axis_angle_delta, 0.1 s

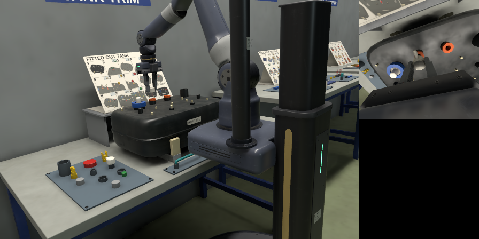R 522 36 255, 0 0 -100, 0 -100 0, 30. Base. Camera -521 791 447, 73 -64 -26, -67 -74 -7

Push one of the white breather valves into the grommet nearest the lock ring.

position: 0.0 0.0 -0.2; rotation: 0.04 -0.88 -0.47 0.1; gripper: 0.1
base: 0.0 0.0 0.0
